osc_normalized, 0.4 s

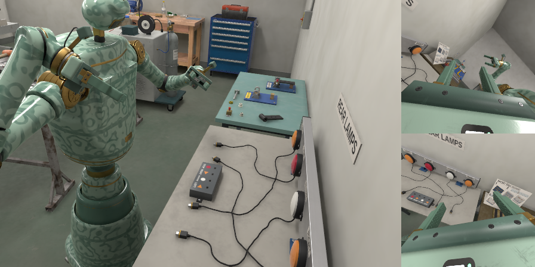R 336 -376 515, 86 12 -49, 36 -83 43, 110. L 412 122 400, 32 -92 22, -81 -14 57, 56. Base. Camera 670 -962 792, -19 85 -49, 97 25 6

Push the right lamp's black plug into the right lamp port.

[0.000, 0.000, 0.000, 0.000, 0.000, 0.000, -1.00, 0.097, 0.042, -0.390, -0.017, 0.195, 0.407, -0.01, 0.000, 0.000, 0.000]
